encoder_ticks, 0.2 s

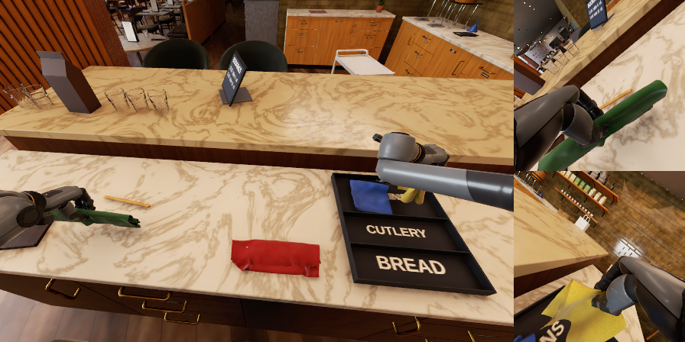R joints 72 68 -98 88 36 -88 126, 650 -481 172, 12 -42 -90, 26 -86 44, 0, tips 15 36 124, 24 50 125, 6 53 125, -13 48 121. L joints -41 71 23 113 68 -40 6, 419 550 112, 3 1 -100, -100 -1 -3, 0, tips 17 -36 122, 24 -52 125, 6 -51 123, -13 -51 121. Torso joints 807. Base. Head 6 46. Camera 131 8 643, 69 7 -72, 10 -100 0
2865,2818,932,3044,2452,1043,3476,0,15,36,124,24,50,125,6,53,125,-13,48,121,1579,2851,2308,3338,2827,1588,2115,0,17,-36,122,24,-52,125,6,-51,123,-13,-51,121,807,0,0,2048,2112,2569

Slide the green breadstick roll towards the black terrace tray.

2852,2762,935,2928,2473,1009,3488,0,21,67,110,22,32,116,6,42,119,-12,48,121,1579,2851,2308,3338,2828,1587,2114,0,19,-52,117,23,-40,120,6,-48,122,-13,-49,120,807,0,0,2048,2112,2569
